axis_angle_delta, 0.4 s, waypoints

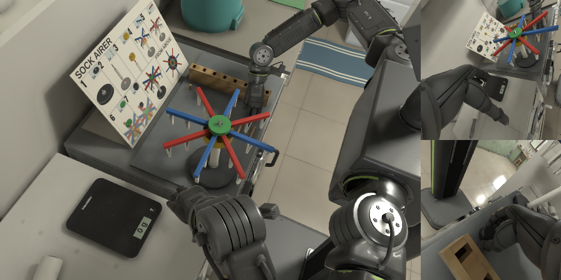R 375 -233 29, 3 -7 -100, -34 94 -7, 30, tips 13 16 105, 20 58 106, 5 60 105, -8 34 55, -18 33 50. L 337 305 344, -6 5 -100, -82 57 8, 81, tips 13 10 103, 18 -89 104, 3 -90 105, -11 -90 102, -24 -88 86. Base. Camera 264 512 939, 18 -52 -83, -91 -42 7

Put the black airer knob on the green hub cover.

right position: 0.0 0.0 1.9; gripper: 1.4; thumb: 0.1 1.2 -0.3; index: -0.1 -0.7 -0.2; middle: 0.0 -0.6 -0.2; ring: 0.0 0.0 -0.4; little: 0.2 0.0 -0.3
left position: 0.0 0.0 0.0; thumb: 0.0 0.0 0.0
base: 0.0 0.0 0.0
